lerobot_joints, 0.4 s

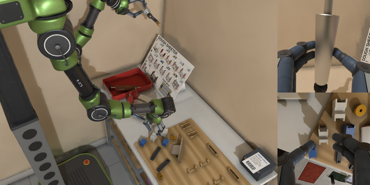R joints 17 9 71 26 -107 45, 461 -290 84, 2 -4 -100, 50 -86 4, 35, tips 0 -26 145, 12 25 146, -12 26 147. L joints -7 19 128 5 -108 -4, 657 122 590, 95 -25 -17, -17 4 -98, 29, tips 0 24 144, 12 -22 146, -12 -22 146. Torso joints 830. Base. Camera -94 -996 1223, 39 61 -69, 84 -55 0
{"right_j1.pos": 16.6, "right_j2.pos": 9.0, "right_j3.pos": 71.0, "right_j4.pos": 26.0, "right_j5.pos": -107.3, "right_j6.pos": 45.0, "right_grip.pos": 27, "right_thumb_x.pos": 0.0, "right_thumb_y.pos": -26.4, "right_thumb_z.pos": 144.9, "right_index_x.pos": 11.5, "right_index_y.pos": 24.9, "right_index_z.pos": 146.5, "right_middle_x.pos": -11.5, "right_middle_y.pos": 25.6, "right_middle_z.pos": 146.7, "left_j1.pos": -7.0, "left_j2.pos": 19.3, "left_j3.pos": 128.3, "left_j4.pos": 5.3, "left_j5.pos": -107.6, "left_j6.pos": -4.5, "left_grip.pos": 23, "left_thumb_x.pos": 0.0, "left_thumb_y.pos": 23.9, "left_thumb_z.pos": 144.5, "left_index_x.pos": 11.5, "left_index_y.pos": -22.1, "left_index_z.pos": 145.9, "left_middle_x.pos": -11.5, "left_middle_y.pos": -21.8, "left_middle_z.pos": 146.1, "t1.pos": 830.2, "forward.pos": 0.0, "left.pos": 0.0, "turn_left.pos": 0.0}

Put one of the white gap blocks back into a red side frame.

{"right_j1.pos": 18.2, "right_j2.pos": 10.2, "right_j3.pos": 67.1, "right_j4.pos": 28.8, "right_j5.pos": -105.3, "right_j6.pos": 47.1, "right_grip.pos": 29, "right_thumb_x.pos": 0.0, "right_thumb_y.pos": -27.6, "right_thumb_z.pos": 144.9, "right_index_x.pos": 11.5, "right_index_y.pos": 26.1, "right_index_z.pos": 146.5, "right_middle_x.pos": -11.5, "right_middle_y.pos": 26.7, "right_middle_z.pos": 146.4, "left_j1.pos": -7.0, "left_j2.pos": 19.3, "left_j3.pos": 128.4, "left_j4.pos": 5.2, "left_j5.pos": -107.7, "left_j6.pos": -4.5, "left_grip.pos": 11, "left_thumb_x.pos": 0.0, "left_thumb_y.pos": -6.0, "left_thumb_z.pos": 130.7, "left_index_x.pos": 11.5, "left_index_y.pos": 2.5, "left_index_z.pos": 136.0, "left_middle_x.pos": -11.5, "left_middle_y.pos": 3.3, "left_middle_z.pos": 136.0, "t1.pos": 830.3, "forward.pos": 0.0, "left.pos": 0.0, "turn_left.pos": 0.0}
